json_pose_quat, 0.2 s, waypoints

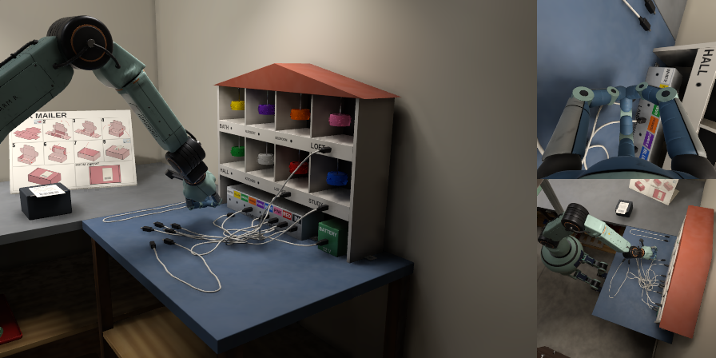R 621 176 54, 51 51 -69, 85 -18 49, 0, tips 0 -7 140, 5 2 138, -5 2 137. Base. Camera -17 -975 454, 58 78 -24, 80 -59 1
{"arm": {"position": [0.621, 0.176, 0.054], "rotation": [0.004, -0.661, -0.641, -0.391], "gripper": 0.000, "thumb": [0.000, -0.007, 0.140], "index": [0.005, 0.002, 0.138], "middle": [-0.005, 0.002, 0.137]}, "base": [0.000, 0.000, 0.000]}

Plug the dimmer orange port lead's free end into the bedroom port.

{"arm": {"position": [0.630, 0.163, 0.059], "rotation": [0.016, -0.706, -0.586, -0.398], "gripper": 0.024, "thumb": [0.000, -0.020, 0.146], "index": [0.017, 0.010, 0.147], "middle": [-0.017, 0.010, 0.146]}}
